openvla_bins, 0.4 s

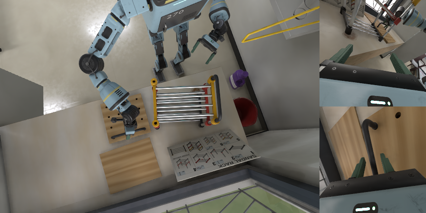R -195 165 1106, -22 62 76, -24 -79 57, 44. L 251 -308 1141, -55 82 11, -81 -51 -29, 110. Base. Camera 1190, -1 -16 -99

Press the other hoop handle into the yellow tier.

128 129 128 128 128 128 9 128 128 128 128 128 128 255 128 128 128
